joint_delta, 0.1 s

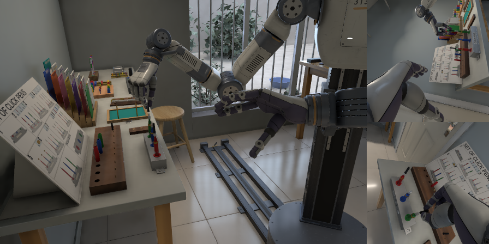R joints -1 33 63 101 45 -99 -33, 327 -646 155, 0 0 -100, 98 -19 0, 0, tips 15 37 124, 16 55 125, 6 44 69, -10 41 61, -21 40 55. L joints 53 -6 -61 63 108 -32 -110, 563 -298 208, 48 -71 -52, 51 71 -49, 96, tips 15 12 123, 21 -106 124, 4 -106 125, -13 -107 122, -28 -104 102. Torso joints 717. Base. Camera 1085 -207 453, -85 -35 -39, -36 93 -4

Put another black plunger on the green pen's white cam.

R496495495504494507498500t500503499i500498499m500500500r500500500l500500500 B500500500
